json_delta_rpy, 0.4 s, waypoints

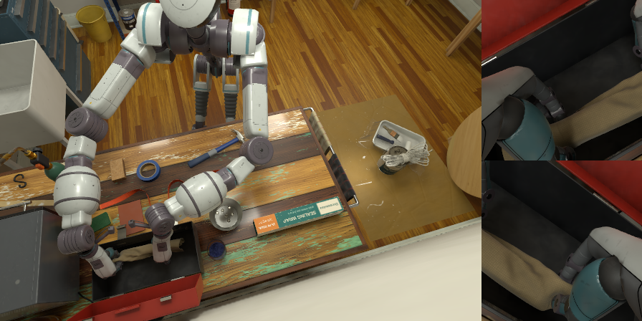R 967 -257 58, -28 -10 -95, 88 36 -30, 0, tips 22 48 152, 29 70 154, 6 67 153. L 902 -81 59, -22 -23 -95, -92 -26 28, 34, tips 21 -30 153, 30 -84 154, 6 -85 154. Base. Camera 1029 258 1192, -44 -4 -90, -10 100 0

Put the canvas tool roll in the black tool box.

{"right": {"position": {"x": 2.3, "y": 0.3, "z": -14.3}, "thumb": {"thumb_x": 1.9, "thumb_y": 18.4, "thumb_z": -7.2}, "index": {"index_x": -0.4, "index_y": -14.7, "index_z": -6.0}, "middle": {"middle_x": 0.0, "middle_y": -4.9, "middle_z": -2.2}}, "left": {"position": {"x": 3.0, "y": 1.5, "z": -12.4}, "rotation": {"roll": -0.1, "pitch": 0.0, "yaw": -0.1}, "grip": 0.16, "thumb": {"thumb_x": 0.6, "thumb_y": -7.3, "thumb_z": -0.8}, "index": {"index_x": -0.2, "index_y": 6.2, "index_z": -1.4}, "middle": {"middle_x": 0.0, "middle_y": 0.6, "middle_z": 0.4}}, "base": {"forward": 0.1, "left": -0.1, "turn_left": 0.0}}
